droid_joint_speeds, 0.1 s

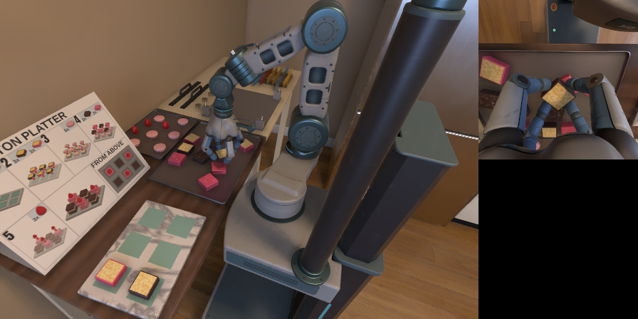R joints 99 -106 -3 136 0 47 -38, 290 -132 72, 0 0 -100, 71 71 0, 44, tips 0 -31 157, 31 0 157, 0 32 157, -32 0 157. Torso joints 577. Base. Camera 19 500 645, 24 -72 -66, -93 -36 5

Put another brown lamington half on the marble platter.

[0.01, -0.82, 0.48, -0.59, 0.00, 0.19, 0.22, 0.82, 0.000, 0.000, 0.000, 0.000, 0.000, 0.000, 0.000, 0.000, 0.000, 0.000, 0.000, 0.000, 0.006, 0.000, 0.000, 0.00]
